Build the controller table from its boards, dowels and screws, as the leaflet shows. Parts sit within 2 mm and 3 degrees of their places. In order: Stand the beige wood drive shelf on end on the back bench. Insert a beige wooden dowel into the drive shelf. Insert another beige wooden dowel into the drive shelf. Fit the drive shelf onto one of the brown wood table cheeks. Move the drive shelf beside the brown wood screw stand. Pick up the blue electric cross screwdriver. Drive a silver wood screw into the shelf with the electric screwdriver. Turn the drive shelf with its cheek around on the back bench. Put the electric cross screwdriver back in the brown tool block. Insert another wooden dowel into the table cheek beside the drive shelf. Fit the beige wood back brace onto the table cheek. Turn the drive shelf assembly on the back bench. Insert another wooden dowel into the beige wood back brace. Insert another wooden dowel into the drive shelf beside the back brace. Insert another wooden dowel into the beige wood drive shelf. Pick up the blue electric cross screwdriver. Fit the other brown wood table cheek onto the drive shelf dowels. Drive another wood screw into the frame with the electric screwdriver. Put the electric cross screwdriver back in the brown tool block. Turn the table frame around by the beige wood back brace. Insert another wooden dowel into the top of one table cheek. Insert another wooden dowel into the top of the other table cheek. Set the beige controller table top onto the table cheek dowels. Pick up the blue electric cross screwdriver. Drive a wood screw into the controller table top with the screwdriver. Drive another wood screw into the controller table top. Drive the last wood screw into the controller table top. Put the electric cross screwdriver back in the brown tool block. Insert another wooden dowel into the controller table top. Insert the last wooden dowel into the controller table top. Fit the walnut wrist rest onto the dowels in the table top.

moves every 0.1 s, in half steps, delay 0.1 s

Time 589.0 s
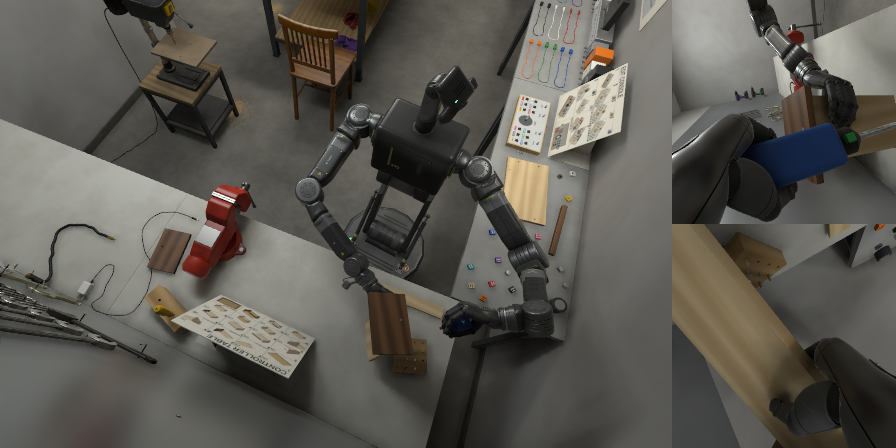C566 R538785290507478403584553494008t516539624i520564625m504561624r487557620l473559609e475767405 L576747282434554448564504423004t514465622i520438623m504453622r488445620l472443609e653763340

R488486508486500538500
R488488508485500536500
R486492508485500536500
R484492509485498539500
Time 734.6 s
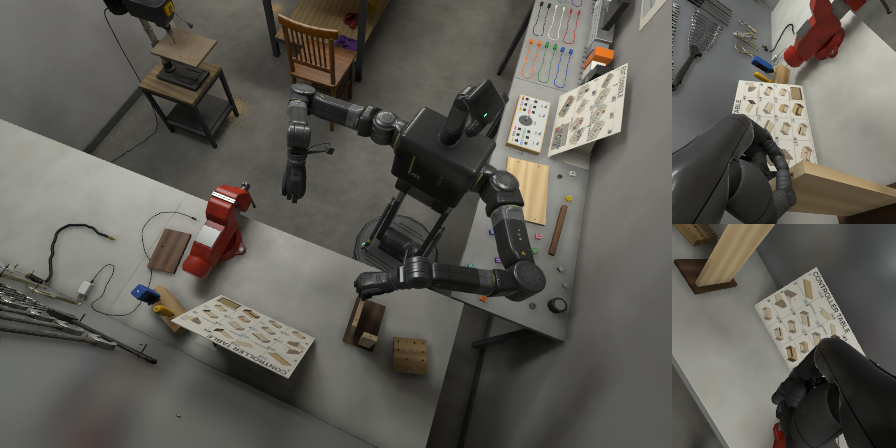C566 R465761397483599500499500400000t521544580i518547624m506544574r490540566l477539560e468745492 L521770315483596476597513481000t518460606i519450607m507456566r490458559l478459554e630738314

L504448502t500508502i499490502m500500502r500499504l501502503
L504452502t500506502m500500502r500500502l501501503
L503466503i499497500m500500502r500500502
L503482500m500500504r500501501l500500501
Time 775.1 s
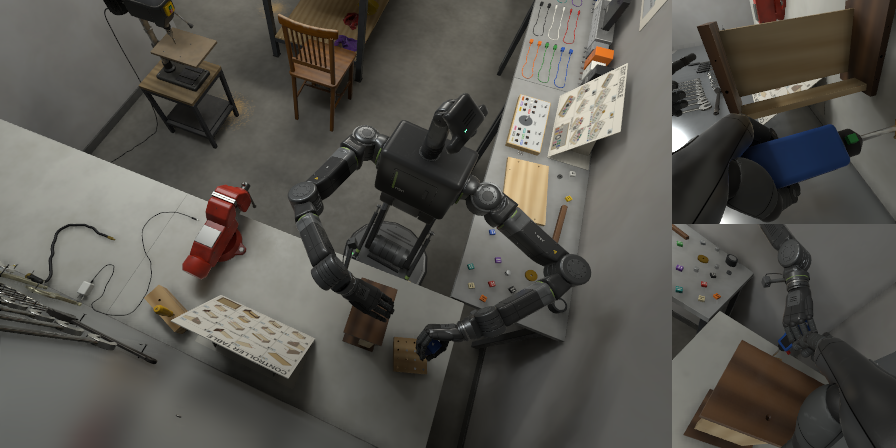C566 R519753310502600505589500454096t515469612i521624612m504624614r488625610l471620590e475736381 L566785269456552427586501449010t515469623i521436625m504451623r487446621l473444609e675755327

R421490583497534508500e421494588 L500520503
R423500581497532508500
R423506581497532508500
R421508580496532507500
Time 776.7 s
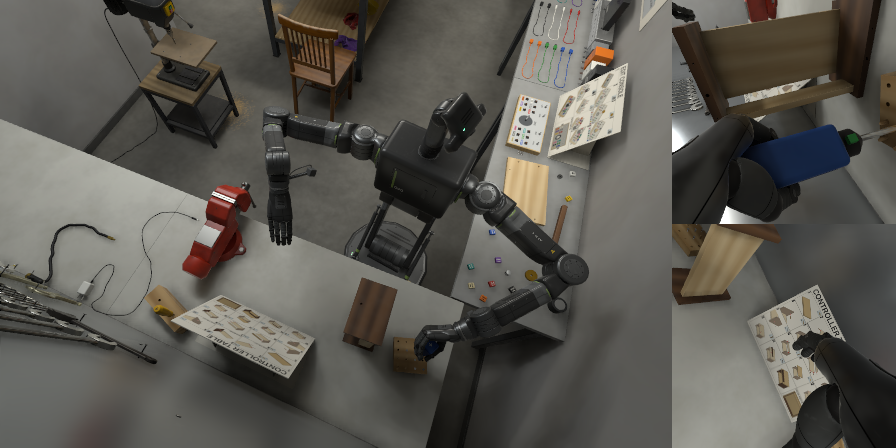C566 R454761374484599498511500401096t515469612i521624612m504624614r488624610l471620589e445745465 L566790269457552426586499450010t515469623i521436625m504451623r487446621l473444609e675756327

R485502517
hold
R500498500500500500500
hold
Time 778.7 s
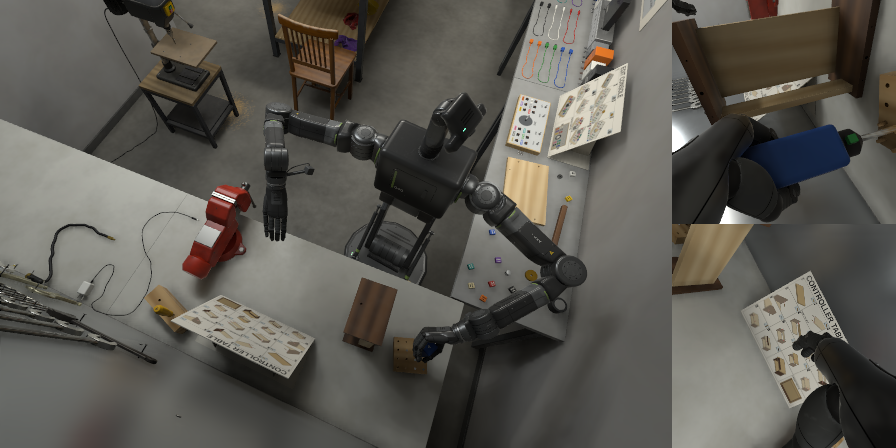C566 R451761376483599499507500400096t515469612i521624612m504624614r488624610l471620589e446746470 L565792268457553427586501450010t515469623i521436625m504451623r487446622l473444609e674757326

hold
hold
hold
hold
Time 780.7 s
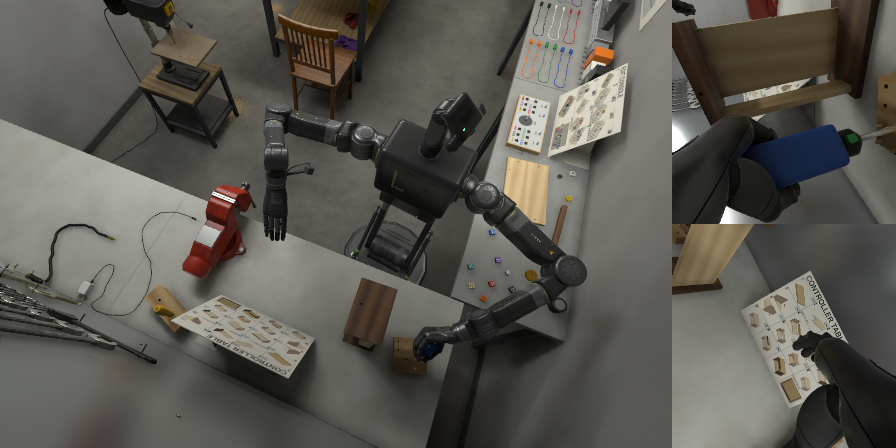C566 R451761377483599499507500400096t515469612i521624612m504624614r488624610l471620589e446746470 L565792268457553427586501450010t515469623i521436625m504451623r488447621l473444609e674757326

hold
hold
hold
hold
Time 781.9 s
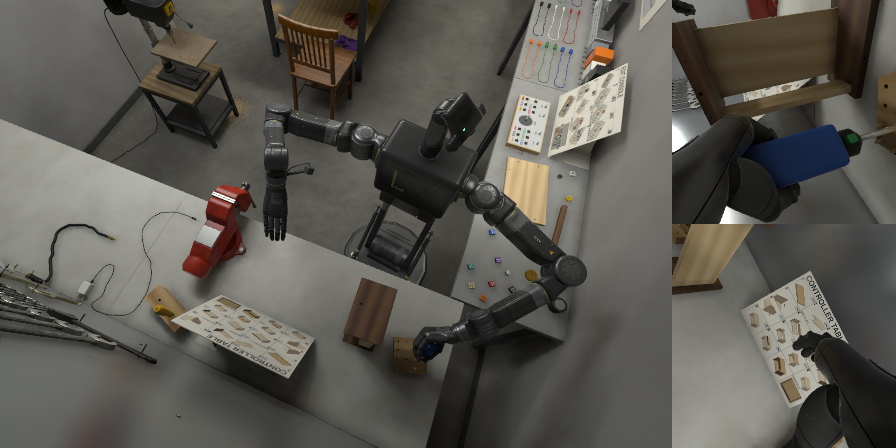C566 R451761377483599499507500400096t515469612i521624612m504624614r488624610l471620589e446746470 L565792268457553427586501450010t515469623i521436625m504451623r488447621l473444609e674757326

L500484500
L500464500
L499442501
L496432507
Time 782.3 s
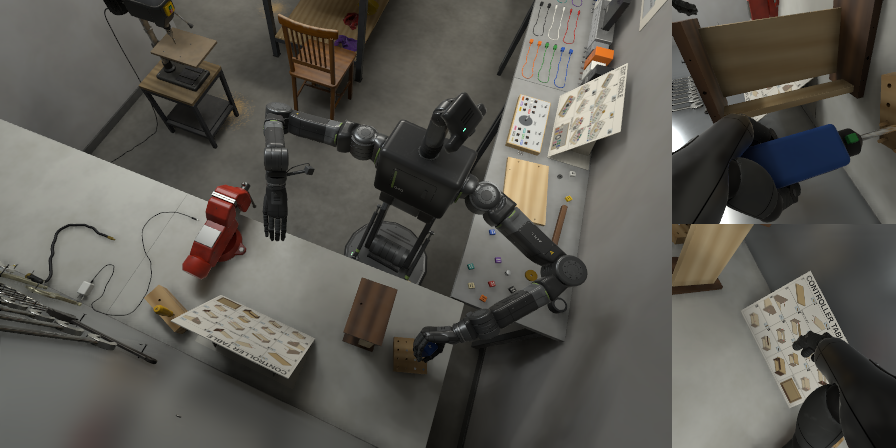C566 R451761376483599499507500400096t515469612i521624612m504624614r488624610l471620589e446746470 L565790268457553427586501450010t516469623i521436625m504451623r488447621l473444609e674757326

L488416514499504499500i500509497r500501500
L483402519499508499500e489474488
L477394522499508499500
L471390522499508499500
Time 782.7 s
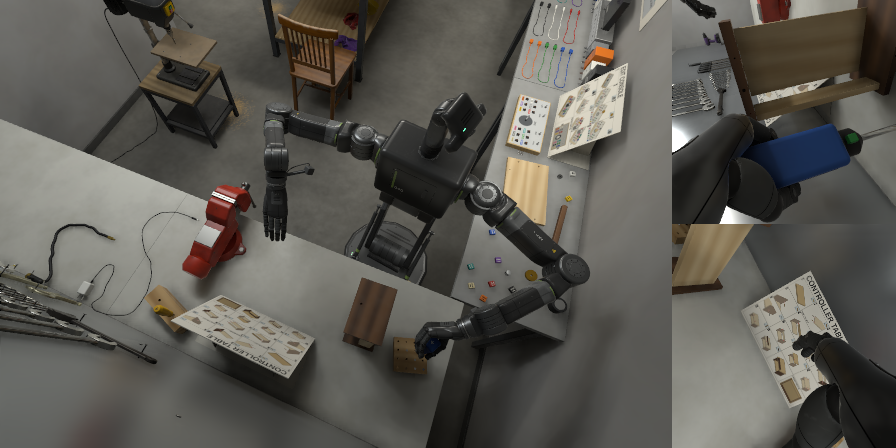C566 R451761376483599499507500400096t515469612i521624612m504624614r488624610l471620589e446746470 L563774270455552428585500447009t516469623i521437624m504451623r488446621l473444609e673753325

L465390522497510497500
L463390522499510496500
L458392523500510497500
L453392526499510499500e443456469
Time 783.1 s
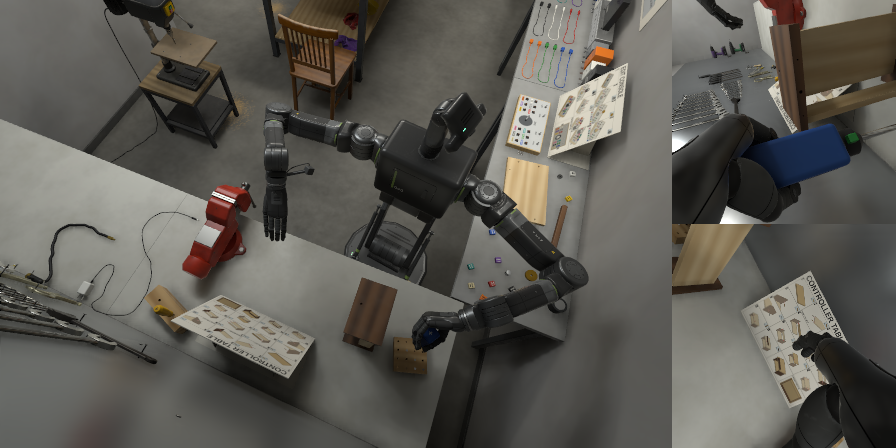C566 R451761376483599499507500400096t515469612i521624612m504624614r488624610l471620589e446746470 L556751274451552430581498442009t516469623i521437624m504451623r488446621l473444609e666748319

L448398530499512499500
L445400533497512497500
L442406538500514497500
L438410542499514499500
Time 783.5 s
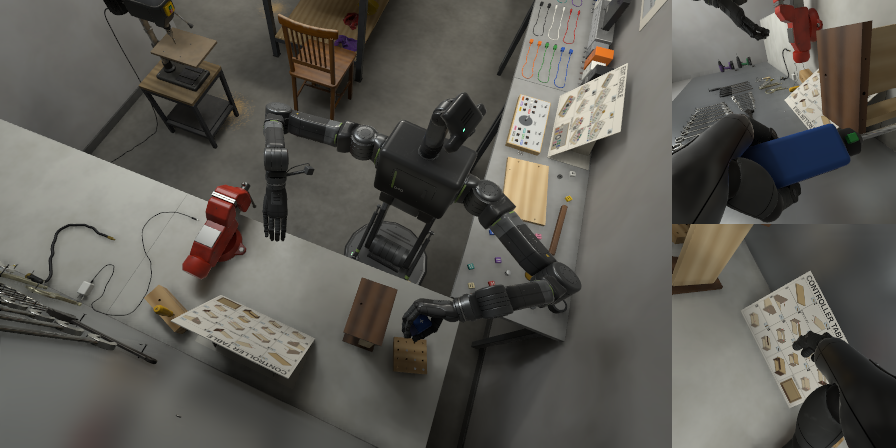C566 R451761376483599499507500400096t515469612i521624612m504624614r488624610l471620589e446746470 L545730280446552434576496435009t516469623i521437624m504451623r488446621l473444609e653739313

L432420548499516499500
L428428552499518499500e421450492
L423442559501520499500t500490498i500507499r500502499e419456496
L421458562503522500500e422466499
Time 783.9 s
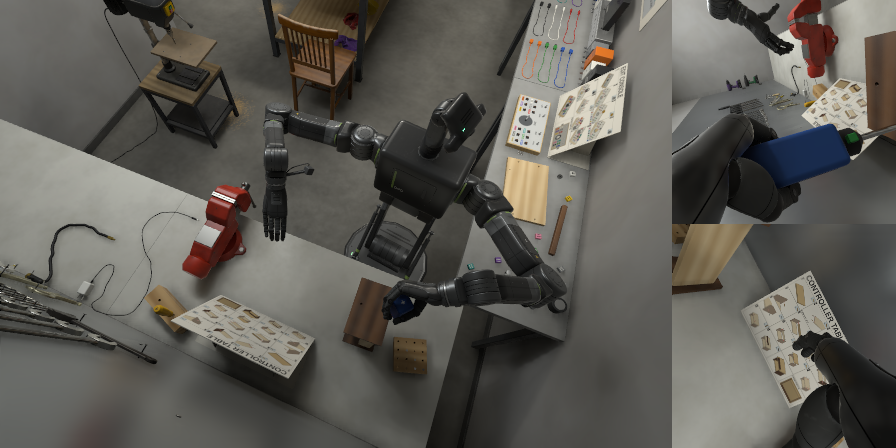C566 R451761376483599499507500400096t515469612i521624612m504624614r488624610l471620589e446746470 L531714289440553440568494427009t516469623i521437624m504451623r488446621l473444609e636729309

L424488553506524503500
L432512542507524507500
L457530521507518507500
L480530508504512507500
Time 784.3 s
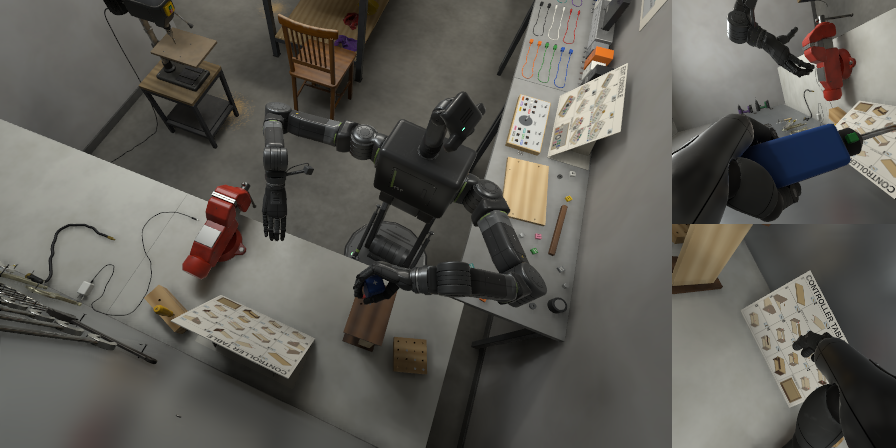C566 R451762377483599499507500400096t515469612i521624612m504624614r488624610l471620589e446745471 L513711301430554453555498416010t516469624i522436625m504451623r487447621l473444609e621726308

L499518501
hold
L506496503500502500500
hold
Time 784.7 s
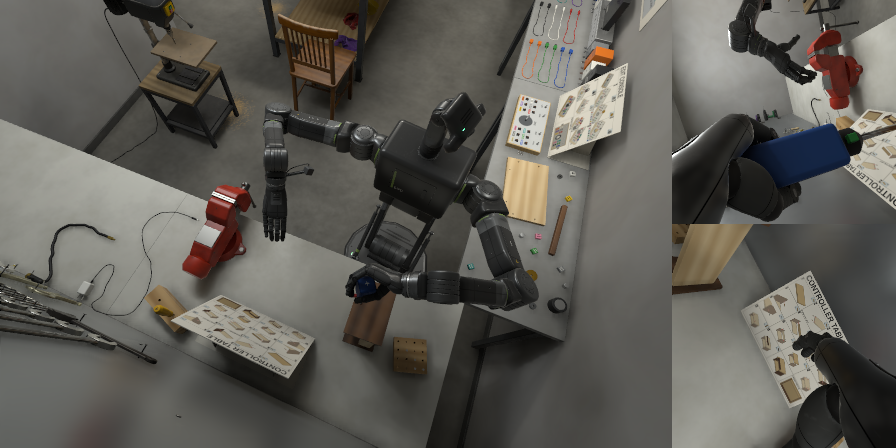C566 R451761376483599499507500400096t515469612i521624612m504624614r488624610l471620589e446745470 L510715302426552458550501414010t516469624i522436625m504451623r487447621l473444609e619731307

L503498503501500499500
hold
L504496502
L507500502
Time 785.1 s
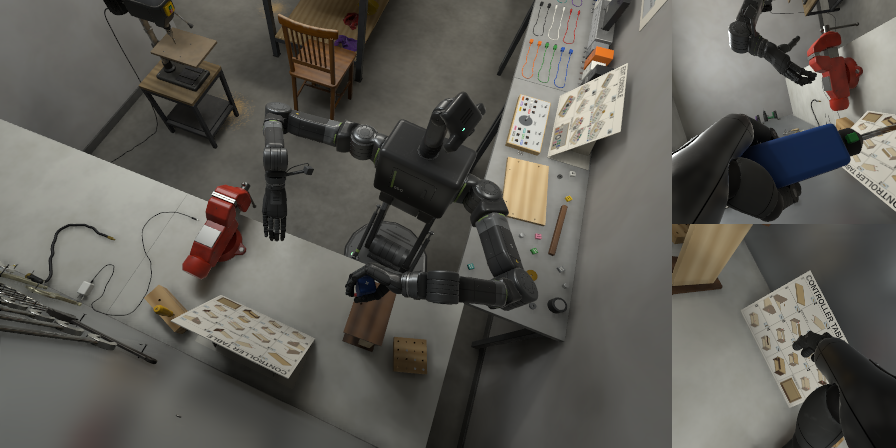C566 R451762376483599499507500400096t515469612i521624612m504624614r488624610l471620589e447745471 L510715302426552458550501413010t516469624i522436625m504451623r487447621l473444609e619731307

L510506502497500500500
L508510500
L506508500
R503498500 L503508500t499489497i499509497
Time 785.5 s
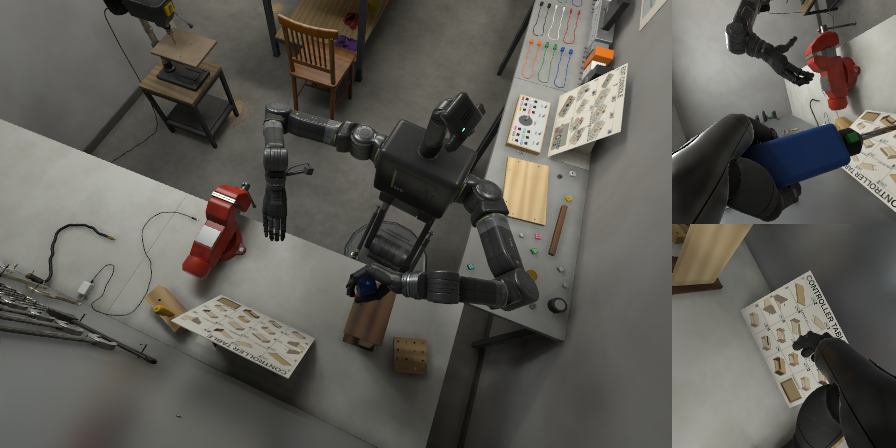C566 R451762376483599499507500400096t515469612i521624612m504624614r488624610l471620589e447745471 L511717302426552457550500413010t516469624i522436625m504451623r487447621l473444609e620732307

L503508500
L504506502
hold
hold
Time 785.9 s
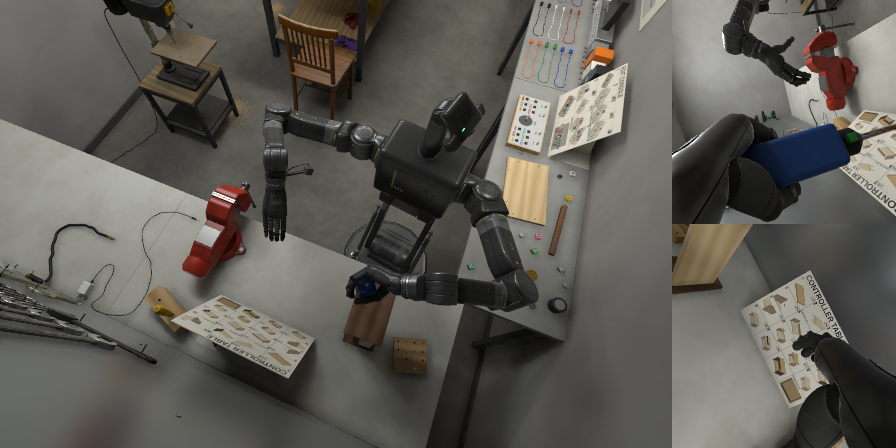C566 R451762376483599499507500400096t515469612i521624612m504624614r488624610l471620589e446745470 L511719302426552457550500413009t516468623i521437624m504451623r487447621l473444609e621733307

hold
hold
hold
L507496502
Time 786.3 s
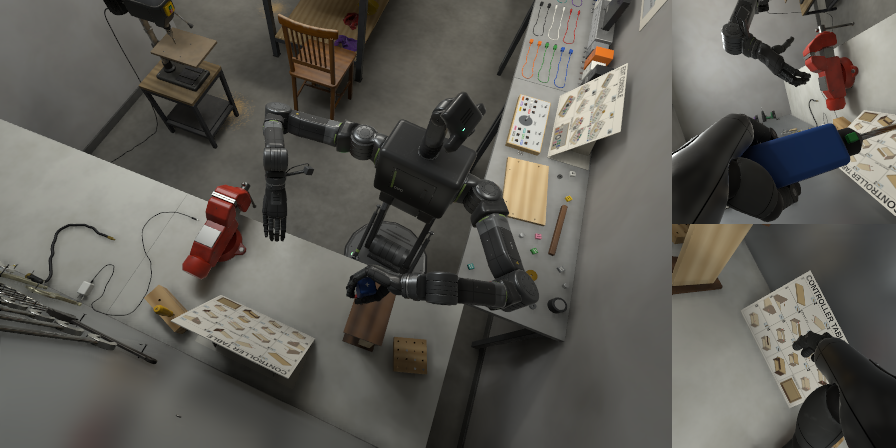C566 R451762376483599499507500400096t515469612i521624612m504624614r488624610l471620589e446745470 L511719302426552457550500413009t516468623i521437624m504451623r487447621l473444609e621733307

hold
hold
hold
L504506502t499485496i499510498m500501500
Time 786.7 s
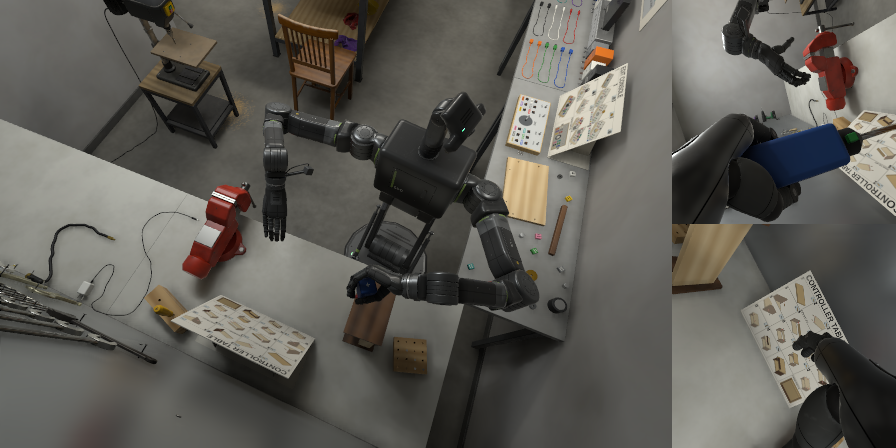C566 R451762376483599499507500400096t515469612i521624612m504624614r488624610l471620589e446745470 L511719302426552457550500413009t516468623i521437624m504451623r487447621l473444609e621733307

L504516502t501473489i499517494m501504498r501503499
L504518502t503467485i499520492m501506497r501504499
L504516502t503466485i499522492m500506497l500501500e507506499
L504516502i499520493r500504498l500502500e511504500
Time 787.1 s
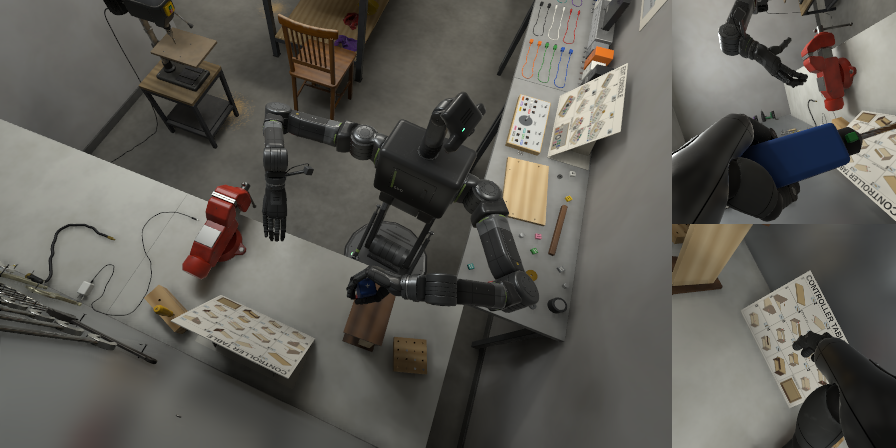C566 R451762376483599499507500400096t515469612i521624612m504624614r488624610l471620589e446745470 L511722302426552457550500413005t516466623i521438623m505454622r488447621l473444609e622735306

L504524502
L501528499t505467485m501503499
L500530497t506464483i499519494r501502500
hold
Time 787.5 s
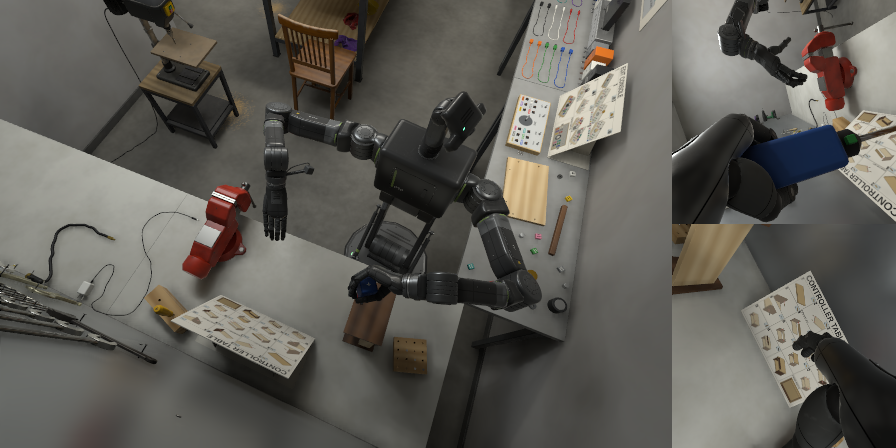C566 R451761377483599499507500400096t515469612i521624612m504624614r488624610l471620589e446746470 L512722303425551457550501413005t513467623i521439623m504455621r487448620l473446609e623735306

L499532493
hold
hold
hold
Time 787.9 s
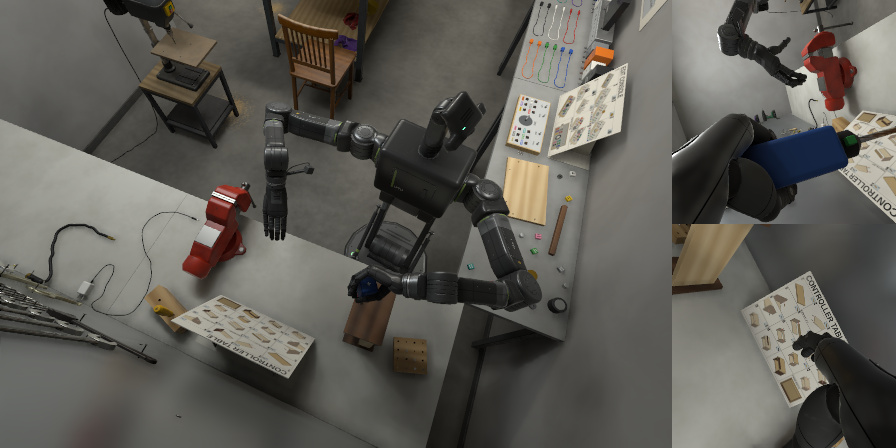C566 R451761377483599499507500400096t515469612i521624612m504624614r488624610l471620589e446746470 L512723303425551457550501414005t513466623i520438624m505454622r488446621l473446609e623735306

hold
L497530494
hold
L499530493
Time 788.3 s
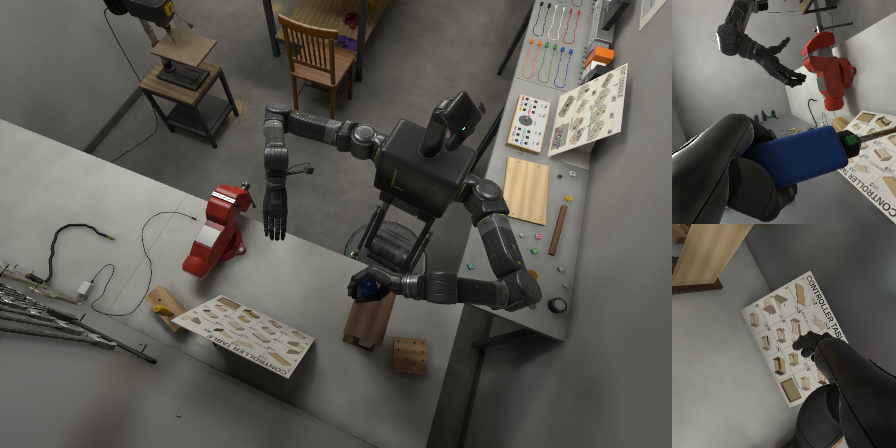C566 R451761377483599499507500400096t515469612i521624612m504624614r488624610l471620589e446746470 L512723303426551457550501414005t513466623i520438624m505454622r488446621l473446609e623736306

hold
hold
hold
L497528494
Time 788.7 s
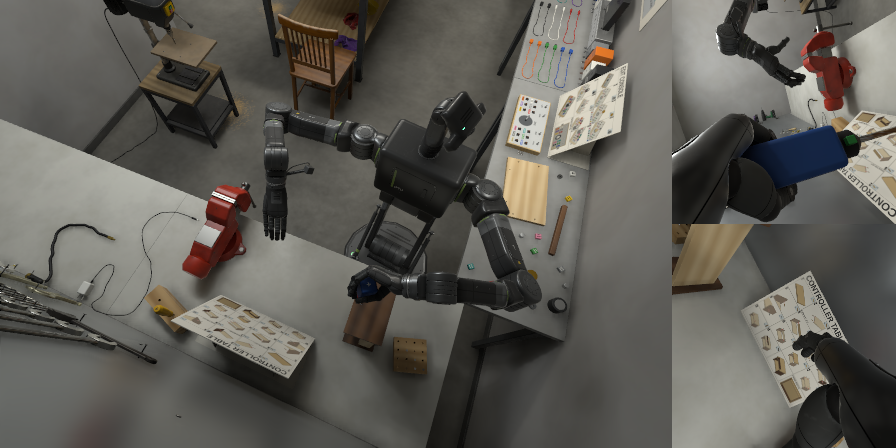C566 R451761377483599499507500400096t515469612i521624612m504624614r488624610l471620589e446746470 L512724303426551457551501414005t513466623i520438624m505454622r488446621l473446609e624736306

L499528496
L499528496
hold
hold
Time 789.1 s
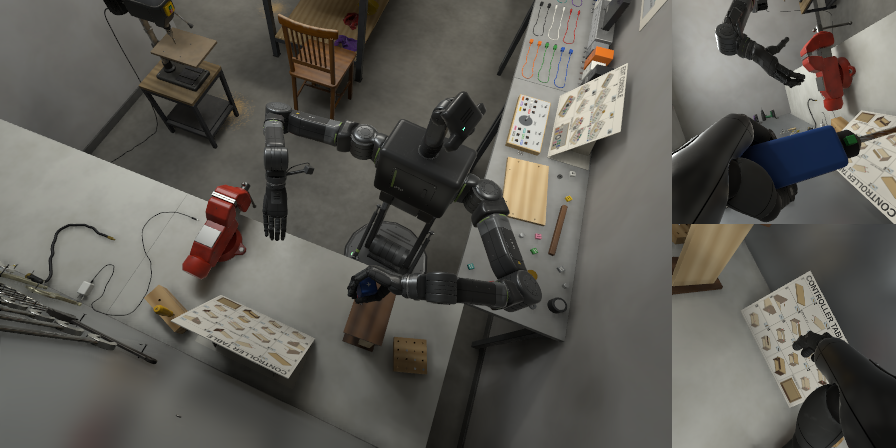C566 R451761377483599499507500400096t515469612i521624612m504624614r488624610l471620589e446746470 L512724303426551457551500414005t513466623i520438624m505454622r488446621l473446609e624736306

hold
L500528494
hold
hold
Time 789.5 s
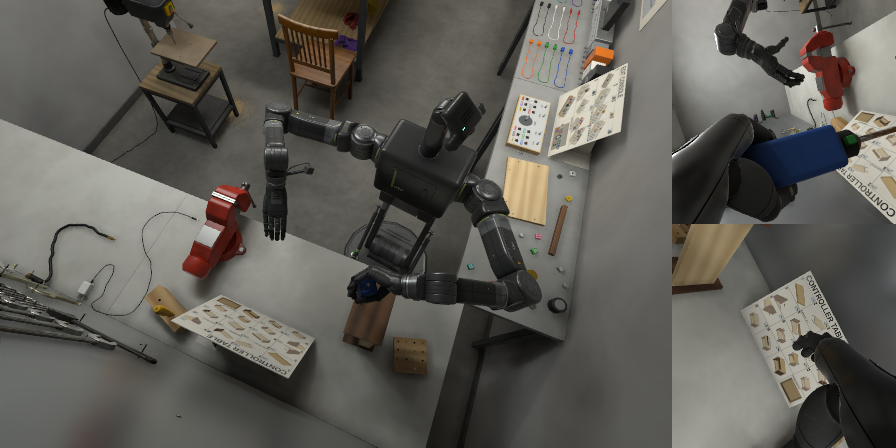C566 R451761377483599499507500400096t515469612i521624612m504624614r488624610l471620589e446746470 L512724302426551457551500414005t513466623i520438624m505454622r488446621l473446609e624736306

hold
L497526494
L499526496
L499526496
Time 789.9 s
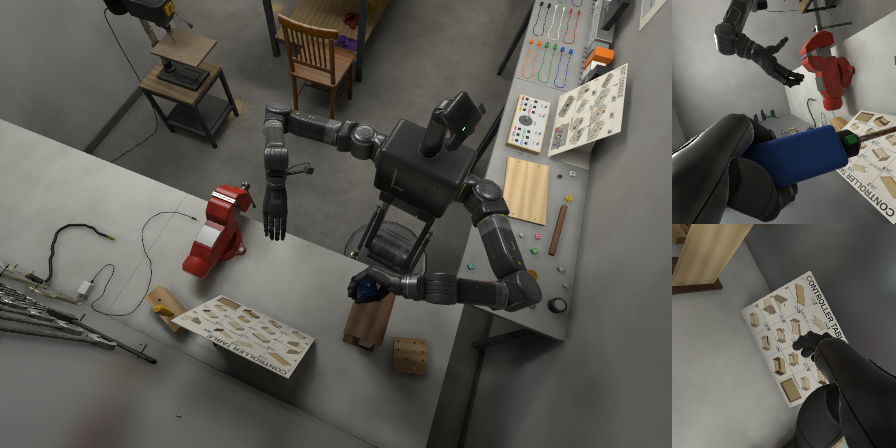C566 R451761377483599499507500400096t515469612i521624612m504624614r488624610l471620589e446746470 L512725302426551457551501414005t513466623i520438624m505454622r488446621l473446609e624736306

L499526496
hold
L499526496
L499526496
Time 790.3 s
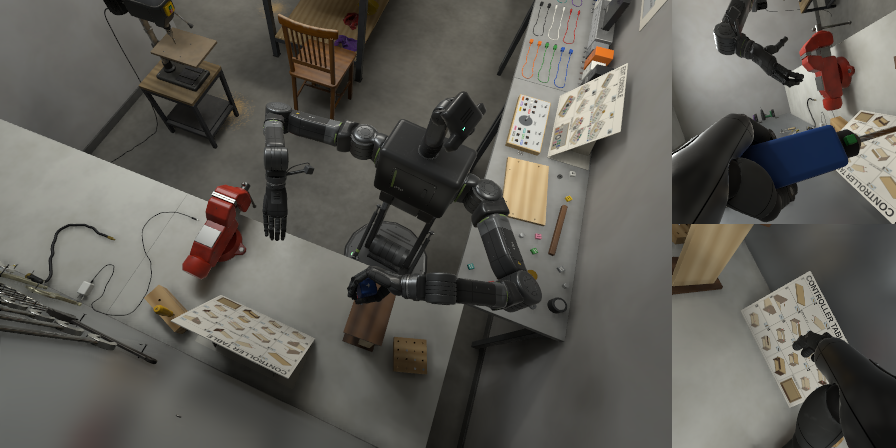C566 R451761377483599499507500400096t515469612i521624612m504624614r488624610l471620589e446746470 L512725302426551456551500414005t513466623i520438624m505454622r488446621l473446609e624736306

hold
L499526496
hold
L499526496
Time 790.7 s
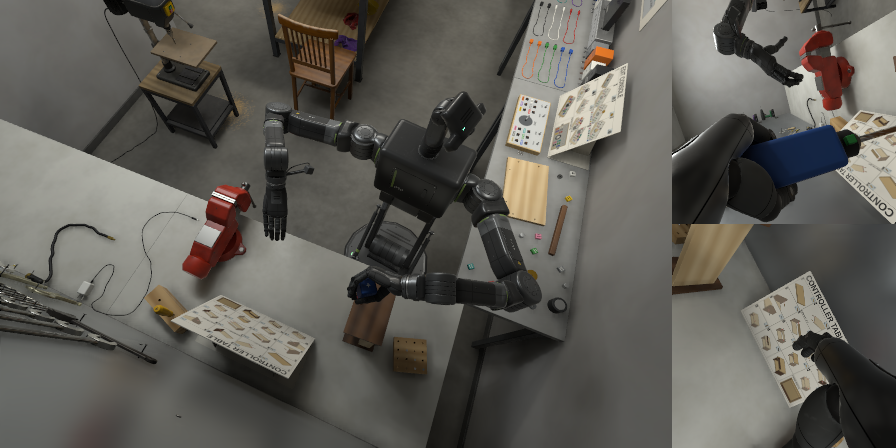C566 R451761377483599499507500400096t515469612i521624612m504624614r488624610l471620589e446746470 L512725302426551456551500414005t513466623i519438624m505454622r488446621l473446609e624737306

hold
L499526496
hold
L499526496
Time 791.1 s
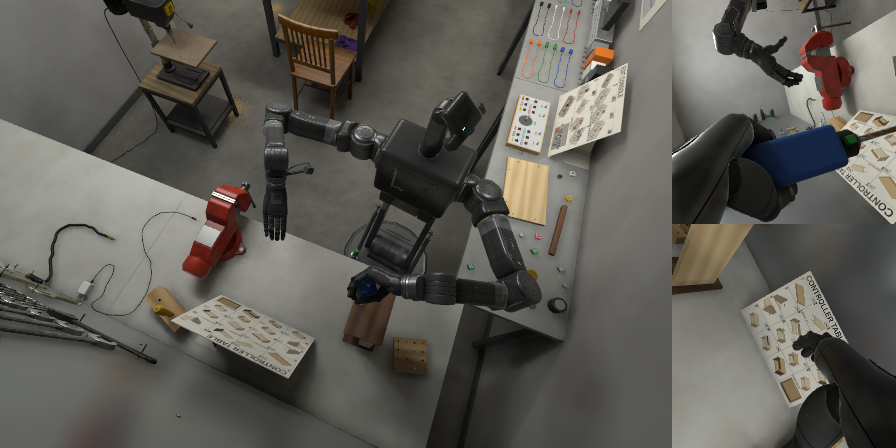C566 R451761377483599499507500400096t515469612i521624612m504624614r488624610l471620589e446746470 L512725302426551456551500414005t513466623i519438624m505454622r488446621l473446609e624737306

hold
L499526496
hold
L500526497
